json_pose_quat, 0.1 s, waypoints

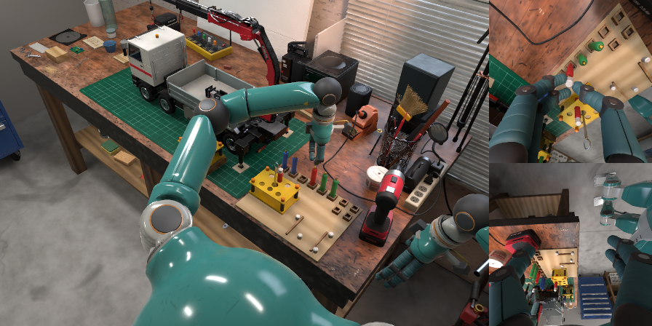R 360 -191 989, 4 33 -94, -99 12 0, 110, tips 0 -64 146, 12 63 147, -12 63 147. L 591 124 953, 4 1 -100, -83 -56 -3, 3, tips 0 11 146, 12 -13 147, -12 -6 146. Base. Camera -227 -184 1735, 60 41 -69, 57 -82 0
{"right": {"position": [0.360, -0.191, 0.989], "rotation": [0.127, -0.652, 0.739, 0.111], "gripper": 0.110, "thumb": [0.000, -0.064, 0.146], "index": [0.012, 0.063, 0.147], "middle": [-0.012, 0.063, 0.147]}, "left": {"position": [0.591, 0.124, 0.953], "rotation": [0.011, -0.884, 0.467, -0.015], "gripper": 0.003, "thumb": [0.000, 0.011, 0.146], "index": [0.012, -0.013, 0.147], "middle": [-0.012, -0.006, 0.146]}, "base": [0.000, 0.000, 0.000]}

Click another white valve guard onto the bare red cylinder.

{"right": {"position": [0.361, -0.191, 0.989], "gripper": 0.109}, "left": {"position": [0.590, 0.128, 0.945], "rotation": [0.006, -0.884, 0.467, -0.030], "gripper": 0.000, "thumb": [0.000, 0.007, 0.144], "index": [0.012, -0.008, 0.146]}, "base": [0.000, 0.000, -0.001]}
